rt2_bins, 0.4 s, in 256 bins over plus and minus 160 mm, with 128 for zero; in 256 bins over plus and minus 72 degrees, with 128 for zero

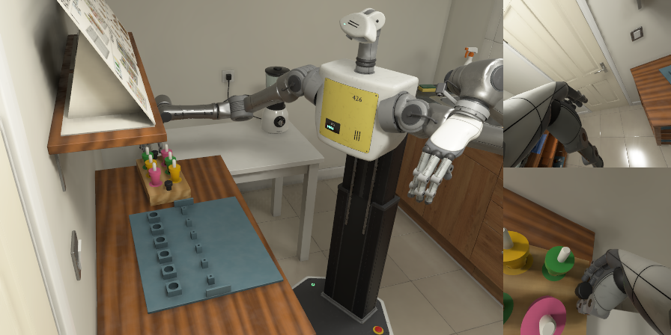R 404 -819 948, -19 16 -97, 69 -68 -25, 36, tips 14 25 134, 26 77 135, 6 77 135, -11 43 70. L 510 482 1427, 0 0 -100, -100 0 0, 104, tips 9 10 133, 25 -112 135, 7 -113 135, -11 -113 131. Base. Camera 1328 793 1901, -60 -63 -49, -73 68 2

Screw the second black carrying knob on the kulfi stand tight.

0 128 128 128 128 128 182 195 129 132 128 128 123 128 128 122 128 128 128 129 128 128 128 128 128 128 0 128 128 128 128 128 128 128 128 128 128 128 128 128 128 128
